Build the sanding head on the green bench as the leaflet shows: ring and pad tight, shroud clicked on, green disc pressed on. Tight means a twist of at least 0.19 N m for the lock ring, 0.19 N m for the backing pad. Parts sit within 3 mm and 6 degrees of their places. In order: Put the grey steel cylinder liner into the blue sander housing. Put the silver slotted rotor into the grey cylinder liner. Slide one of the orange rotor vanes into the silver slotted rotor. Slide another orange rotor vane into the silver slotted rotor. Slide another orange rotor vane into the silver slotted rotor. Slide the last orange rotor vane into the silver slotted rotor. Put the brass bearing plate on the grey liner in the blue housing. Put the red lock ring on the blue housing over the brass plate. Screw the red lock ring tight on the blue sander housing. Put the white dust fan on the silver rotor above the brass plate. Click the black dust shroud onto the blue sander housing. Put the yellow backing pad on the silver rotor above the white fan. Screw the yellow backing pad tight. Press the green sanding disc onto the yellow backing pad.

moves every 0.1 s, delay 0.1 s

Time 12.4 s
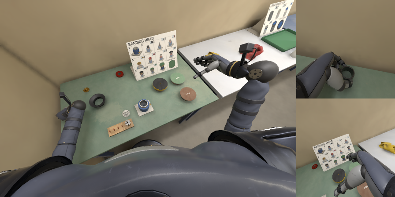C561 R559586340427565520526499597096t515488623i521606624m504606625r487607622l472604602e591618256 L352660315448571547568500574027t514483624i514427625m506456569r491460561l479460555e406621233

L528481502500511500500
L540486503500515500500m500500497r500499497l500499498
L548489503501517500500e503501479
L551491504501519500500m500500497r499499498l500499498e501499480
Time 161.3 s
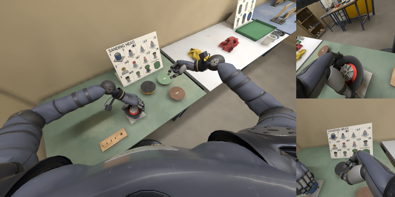C560 R533609350432568472462500592005t516533625i516562625m507544575r490540566l479539560e618586274 L475646310500599490400501504096t516516620i521389621m504397625r488398622l472398604e387589275

L499504500
hold
Lt496482503m501514501r501506501
L499503499
L499500499
L499497500
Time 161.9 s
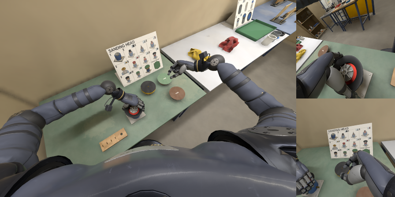C560 R533609350432568472462500592005t516533625i516562625m507544575r490540566l479539560e618586274 L475646310500600490400501504096t516516620i521389621m504398625r488398622l472398604e387589275

L499497500
hold
hold
L499500500
L499503500t496486503i499510504m501510502r501505501
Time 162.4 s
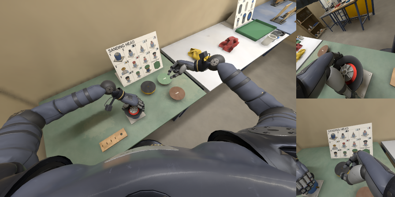C561 R533609350432568472462500592005t516533625i516562625m507544575r490540566l479539560e618586274 L475646310500599490400500504096t516516620i521389621m504398625r488398622l472398604e387589274

Lt499495501i500503501m501503501r500502500
Lt500501499i500500499m500499500r500499500l500499500
Lt500502499i500499499m500499500r500498500l500498499
Lt499503498i500498498m500498500r500498501l500497498
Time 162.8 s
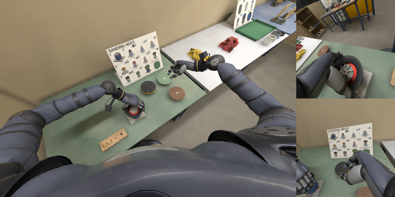C560 R533609350432568472462500592005t516533625i516562625m507544575r490540566l479539560e618586274 L475646310500600490400501504096t516518619i521388620m503395625r487397621l472399604e387589275

Lt502504498i500496497m500497499r500496500l500495497
Lt500510495i500489493m500487492r500486493l500486489
Lt499507496i500491494m501486490r501486491
Lt497504497i500496498m501487491
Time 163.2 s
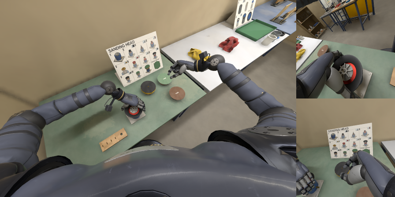C560 R533609350432568472462500592005t516533625i516562625m507544575r490540566l479539560e618586274 L475647310500599490400500504096t517526616i521380615m503387621r487387618l472390598e387589274

Rt499500500 Lt499500499i500501501m500494496r500494496l499494495
Rt499492501i499511501m499501503r500500501 Li500502502m500498500l499496497
Rt498473502i498534499m498512524r499499512l500499506 Ll499496497
Rt500447493i500554490m496546540r497523541l499505528
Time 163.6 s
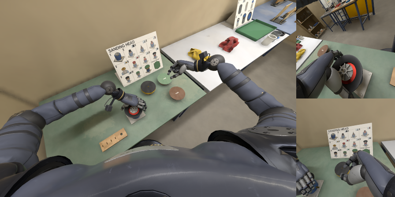C561 R533609350432568472462500592013t515528625i515568626m506544577r490540567l479539560e618586274 L475647310500599490400500504096t515526615i521379614m504378615r488378612l472383593e387589274

Rt500445484i504550484m497577530r496566546l494539544 Ll500499499
Rt501458481i505532486m498574508r497583526l490579523
Rt499479486i505513492m501545493r500564500l490574500 Lt500501500
Rt500492493i503508494l497547478
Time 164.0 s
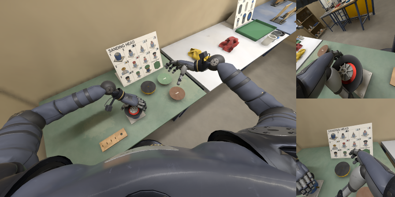C561 R533609350432568472462500592096t515468611i518624612m502622612r486610615l470596605e618586274 L475646310500599490400500504096t515527614i521379615m504378616r488378612l472382592e387589274

Rt500498497r501512494l500516485
R499501500t501504503i501498502m501495504r500502500l503502497
R495505502501500497500
R489510504503499493500i500498502m500498502 L500499500
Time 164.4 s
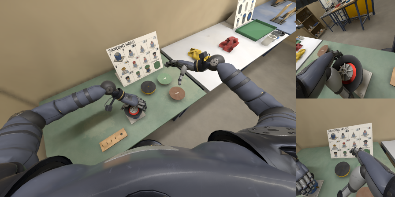C560 R532610350433569472462500592096t515466609i521627610m504628611r487627608l470622587e618587274 L475646310500599490400500504096t515528614i521379615m504378616r488378612l472382592e387589274

R482516507505499490500t500503503i500499501m500498501r500499501 L500494500
R477522509506499487500t500501501m500499500 L500487500
R474526509507498485500t500502501i500498501m500498501 L499475501
R474527510508498484500t500499499i500499500m500500501 L497465502499499499500
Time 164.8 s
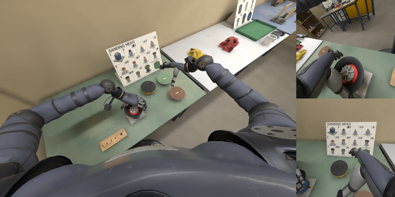C561 R525618353446581476460500592096t515469612i521625611m504625613r487625609l471621588e613589280 L475642310500599490400500504096t515528614i521379615m504378616r488378612l472382592e386588275

R473527510508498484500 L491467507497494498500
R473526510508498484500t500499500i500501500 L484474513495489496500
R473526510508499484500m500500499 L478479518494486495500
R472527509508499485500 L475482521493485494500
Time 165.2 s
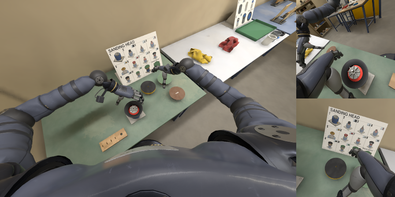C560 R514631358468593485457500590096t515469611i521624611m504625614r487625609l471621588e601595289 L470629314506599485400505493096t515528614i521379615m504378616r488378612l472382592e382583274

R474526509508498485500 L475483521493485494500e488490490
R476524509508498486500 L476484521493484494500e489490491
R479521508507499488500 L476484521493484494500
R483519506505499489500 L475483520493484494500
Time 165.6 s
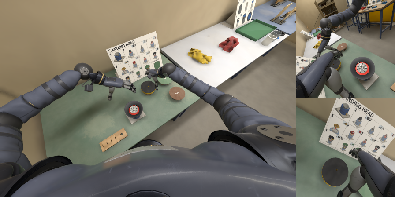C561 R503642363489599495455500589096t515469612i521625612m504625613r487625609l471621588e587600296 L460621323519596478406511468096t515528614i521379615m504378616r488378612l472382592e377578270

R487518504504499492500 L475483520493485494500
R491518502503499495500 L475484520493485494500
R496516501 L476484520493484494500
R500512501 L476483520493484495500
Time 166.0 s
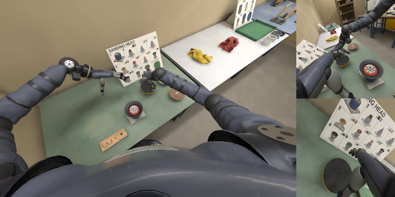C561 R499650365500600500454500589096t515469612i521625612m504625612r487625609l471621588e578603298 L450614332533590474417515446096t515528614i521379615m504378616r488378612l472382592e374576266

R501507500 L476483520493484495500
R500502499 L476483520493484494500
L475484520493485494500
L475484520494485494500
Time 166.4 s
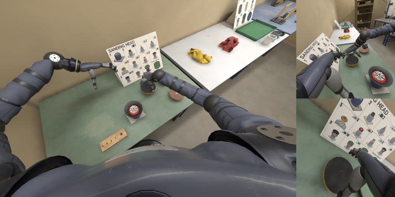C560 R499653365499600500454500589096t515469612i521625612m504625612r487625609l471621588e577604298 L439606341548584474434514426096t515528614i521379615m504378616r488378612l472382592e371573264

R500500500 L476484519494484495500e496491498
L476483519493484495500e496490499
L476483519493484494500e497491500
L476484519493485494500
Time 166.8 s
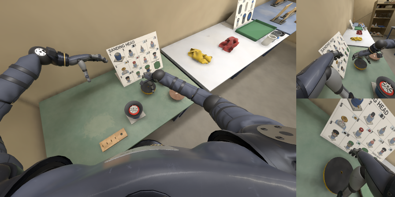C560 R499653365499600500454500589096t515469612i521625612m504625612r487625609l471621588e577604298 L429598351560577479455510411096t515528614i521379615m504378616r488378612l472382592e370570263

L476484519494485494500
L478485518494485495500
L480486516494487495500
L482487514495489496500
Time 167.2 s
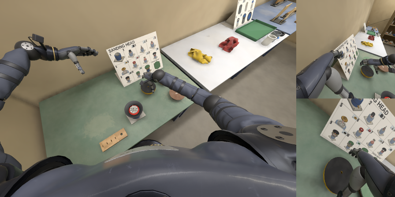C561 R499653365499600500454500589096t515469612i521625612m504625612r487625609l471621588e577604298 L420592359571569486477504403096t515528614i521379615m504378616r488378612l472382592e369567264

L484488512497492497500
L486488512498495499500
L489490510
L493492507
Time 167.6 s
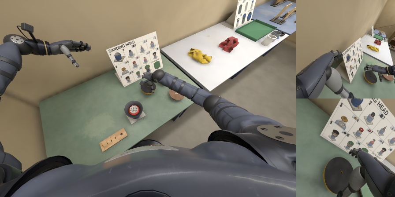C560 R499653365499600500454500589096t515469612i521625612m504625612r487625609l471621588e577604298 L413586365574566490487500401096t515528614i521379615m504378616r488378612l472382592e370565266

L497496503
hold
L500499499
hold
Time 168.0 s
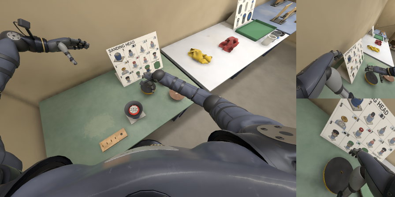C561 R499653365499600500454500589096t515469612i521625612m504625612r487625609l471621588e577604298 L411585366574566490487500401096t515528614i521379615m504378616r488378612l472382592e371564268

hold
hold
R501508500
R501516500 L500500500
R500517500500500499500
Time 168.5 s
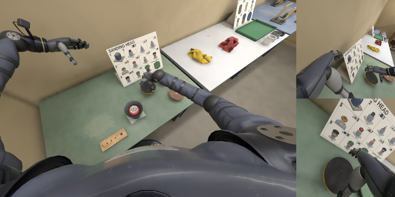C561 R499654365499600500454500589096t515469612i521625612m504625612r487625609l471621588e577604297 L411585366574566490487500401096t515528614i521379615m504378616r488378612l472382592e371564268

R500514500t500504503i500495504m500496504r500496503l500500501
R500510499t500506503i500494504r500495504
R500506499t500505503i500494504m500495504r500495504l501498502
Ri500494504m500494504r500495504l501496504
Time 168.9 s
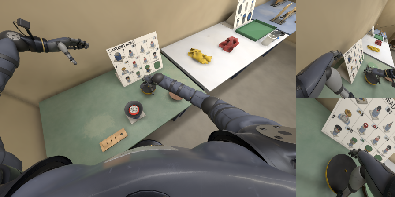C561 R499661365500600500454501589096t515472614i521621615m504622615r487622612l471621588e575606296 L411585366574566490487500401096t515528614i521379615m504378616r488378612l472382592e371564268

Rm500494503r500495503l501496504
Rt500501500i500496503m500495503r500495503
Rt500502501i500495503m500495503r500495503l500496503
Rt500503502i500495503m500496503r500496503l500495504
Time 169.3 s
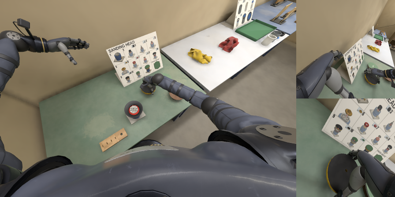C560 R499661365500600500454500589096t515475615i521615619m504616619r487616616l472617593e575606296 L411585366574566490487500401096t515528614i521379615m504378616r488378612l472382592e371564268

R501500500t500504503i501500500m500496503r500496503
Rt500501501i500501499m500496503r500496503l500496504
Rt500499499m500495503r500495503l500494505
Rm500494502r500494502
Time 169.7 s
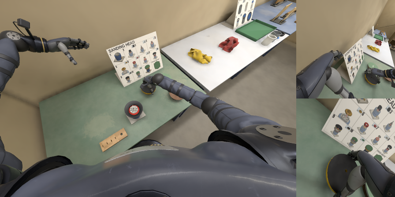C560 R499661365500600500454500589096t515477617i521614619m504611623r488611620l472612597e575606296 L411585366574566490487500401096t515528614i521379615m504378616r488378612l472382592e371564268

Rt500505502i500497501m500498500r500497501l500494504
Rt500515506i500493503m500498500l500497502
Rt500522507i500490504m500496500
R500498500t499520506i500490504m500493501r500496501
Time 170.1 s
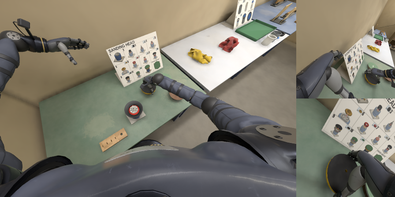C560 R499661365500600500454500589096t516479618i521613620m504610624r488607621l472605602e575606296 L411585366574566490487500401096t515528614i521379615m504378616r488378612l472382592e371564268

R500488500t498517504i499488504m500491501r500494502
R499475501t497515503i499486504r501493502
R499467499
R498465494t496514503m501490502r501493502
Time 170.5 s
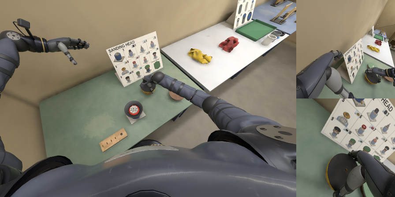C561 R499656365500600500454500589096t517483620i521614619m503611623r487609621l472604602e576605297 L411585366574566490487500401096t515528614i521379615m504378616r488378612l472382592e371564268

R494468486500496500500e508491506
R490475477500490500500
R487483467500486500500
R483487460499483500500
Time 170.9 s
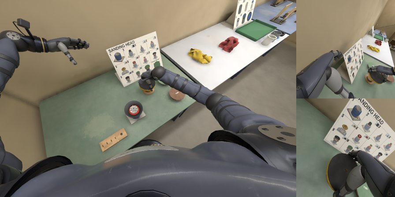C561 R496642359500600500448500585096t516482620i521614619m504611624r487608621l472604602e579601299 L411585366574566490487500401096t515528614i521379615m504378616r488378612l472382592e371564268

R481490456499481500500t495514503i499487505r501493502
R481490454500480500500
R480491453500481500500
R480491455499481500500
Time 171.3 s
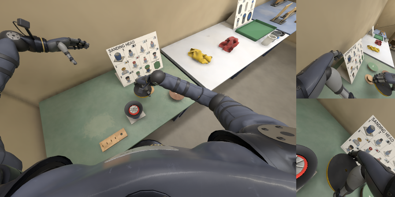C561 R488637341500600501426500567096t515482620i522614619m504611624r487608621l472604602e581601298 L411584366574566490487500401096t515528614i521379615m504378616r488378612l472382592e371564268

R481491457499482500500
R483492460499484500500
R485493465499486500500e493499504
R487494470500488501500t496513502i498487504m502490501r502492502e493498505
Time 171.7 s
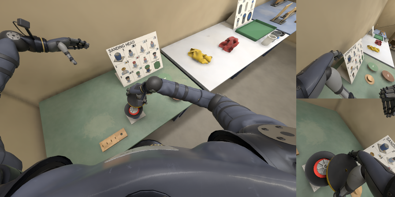C561 R480634322501600500411500545096t515482620i522614620m504611624r487608621l472604602e579602298 L411585366574566490487500401096t515528614i521379615m504378616r488378612l472382592e371564268

R491497477500490501500e495500503
R494501484499493500500e495502500
R496506491499496500500
R498510496
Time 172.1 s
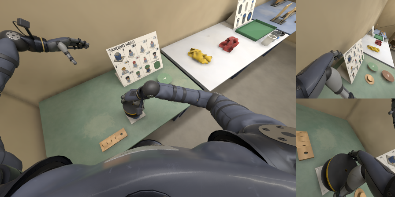C561 R475633311500600500405500531096t515482620i522614619m504611624r488608621l472604602e577602300 L411584366574566490487500401096t515528614i521379615m504378616r488378612l472382592e371564268

R500507499
hold
Rt496511503i498486505r501491502
hold
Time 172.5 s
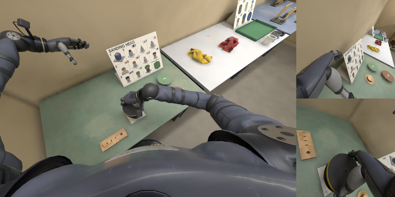C561 R475636310500600500405500530096t515482620i522614619m504611624r488608621l472604602e576603298 L411585366574566490487500401096t515528614i521379615m504378616r488378612l472382592e371564268

R500500500500497500500
R500500500500481500500t497513503i498488504r501494502
R501499500500465500500
R501499501500457500500
